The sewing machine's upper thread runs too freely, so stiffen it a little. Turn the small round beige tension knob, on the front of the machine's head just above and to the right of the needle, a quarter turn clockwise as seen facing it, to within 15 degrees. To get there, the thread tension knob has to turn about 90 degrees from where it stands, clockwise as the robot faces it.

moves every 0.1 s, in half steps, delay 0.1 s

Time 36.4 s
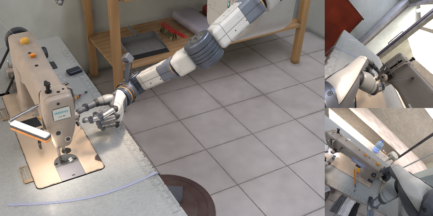C535 R440622565500600500410500456096t515488623i521606624m504606625r487607622l472604602e467603638 L450676494410501456456503590019t515477624i515429625m506457574r491461564l479461557e528641515

L550484525r500499501l500500502
L545484523r500499501
L536486518
L517492510497500501500
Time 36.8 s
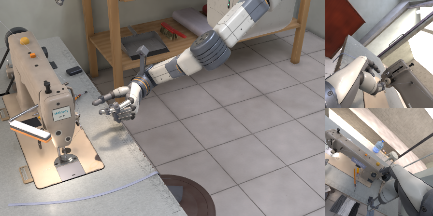C535 R440622565500600500410500456096t515488623i521606624m504606625r487607622l472604602e467603638 L461672499410501456456503590019t515477624i515429625m506457574r490460566l479461559e531638509

hold
hold
hold
hold
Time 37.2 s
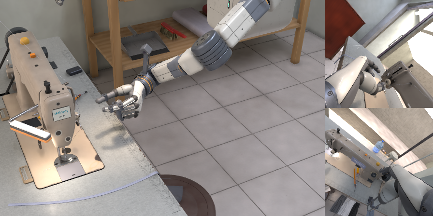C535 R440622565500600500410500456096t515488623i521606624m504606625r487607622l472604602e467603638 L461672500410500456456504590019t515477624i515429625m506457574r490460566l479461559e532638509

hold
hold
hold
hold
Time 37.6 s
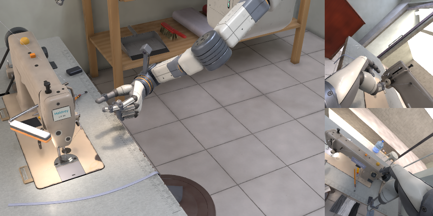C535 R440622565500600500410500456096t515488623i521606624m504606625r487607622l472604602e467603638 L461672500410500456456504590019t515477624i515429625m506457574r490460566l479461559e532638509

hold
hold
hold
hold
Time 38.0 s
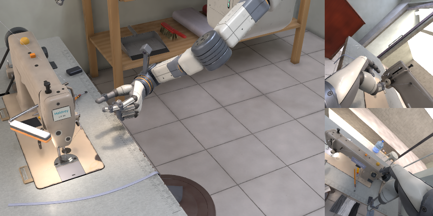C535 R440622565500600500410500456096t515488623i521606624m504606625r487607622l472604602e467603638 L461672500410500456456504590019t515477624i515429625m506457574r490460566l479461559e532638509

done
